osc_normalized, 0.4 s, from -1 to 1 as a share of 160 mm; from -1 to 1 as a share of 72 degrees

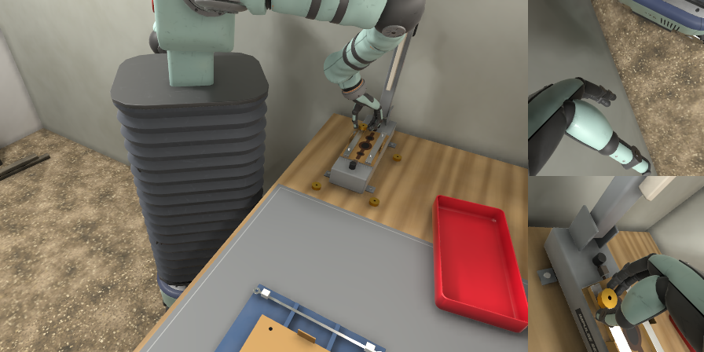R 450 -99 841, -1 1 -100, 97 -22 -1, 28, tips 13 19 105, 20 59 105, 5 60 105. L -102 383 500, -68 30 -67, -70 0 71, 81, tips 13 10 103, 18 -89 104, 3 -89 105. Base. Camera -2 -906 1366, 15 75 -64, 98 -17 3

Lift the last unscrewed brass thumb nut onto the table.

[-0.005, 0.011, 0.000, -0.001, 0.002, -0.351, 0.31, 0.000, 0.000, 0.000, 0.000, 0.000, 0.000, 0.000, 0.000, 0.000, 0.000, 0.003, -0.002, 0.000, 0.000, 0.000, -1.00, 0.000, 0.000, 0.000, 0.000, 0.000, 0.000, 0.000, 0.000, 0.000, 0.000, 0.000, 0.000]
